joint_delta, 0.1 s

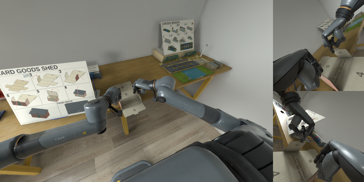R joints -2 60 -14 135 50 -38 8, 519 -173 79, 34 26 -90, 70 57 43, 0, tips 23 44 81, 24 48 124, 6 44 75, -13 40 66. L joints 53 50 -78 128 1 -58 79, 503 -58 83, 35 -22 -91, -78 47 -42, 0, tips 24 -44 81, 23 -47 124, 6 -44 75, -13 -40 67. Torso joints 564. Base. Head -21 46. Camera 126 -29 520, 65 -25 -72, -36 -93 0

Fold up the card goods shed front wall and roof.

R490515512493526515483500t500501500i500499500m500501500r500499500 Lt500500499i500500500m500500500r500500500 B500500500 E501500
